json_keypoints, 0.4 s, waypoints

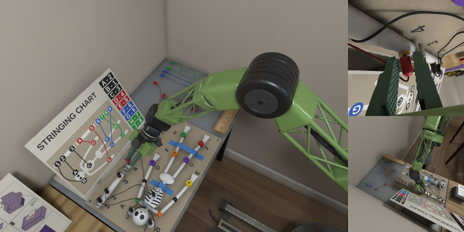R 1032 150 44, 28 66 -70, -92 40 0, 21. Base. Camera 647 474 979, 28 -54 -80, -89 -46 0
{"arm": {"points": [997.7, 70.6, 127.6, 1050.9, 141.6, 44.1, 1012.9, 158.1, 44.2]}, "base": [0.0, 0.0, 0.000]}

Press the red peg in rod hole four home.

{"arm": {"points": [990.8, 55.7, 184.4, 1037.9, 116.8, 90.1, 999.6, 132.4, 90.2]}}
